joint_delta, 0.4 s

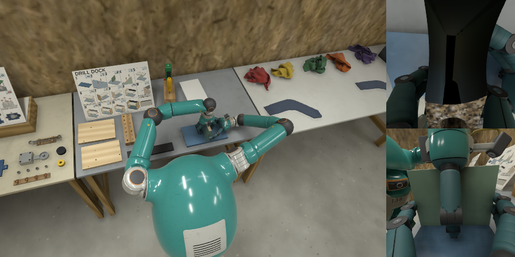R joints 70 98 -73 108 15 68 139, 400 -206 64, -5 100 3, 100 5 0, 126, tips 0 -72 146, 12 80 142, -12 80 142. L joints 132 9 -77 74 -83 89 4, 404 -201 36, 1 -1 -100, 1 -100 1, 42, tips 0 30 145, 12 -29 147, -12 -29 146. Torso joints 326. Base. Camera -375 184 1235, 55 -22 -81, -28 -96 7

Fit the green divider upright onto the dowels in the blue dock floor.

R495494496499498490497493t500552502i500460508m500461508 L490491487491496498495501t500500500i500500500m500500500 T499 B500500500
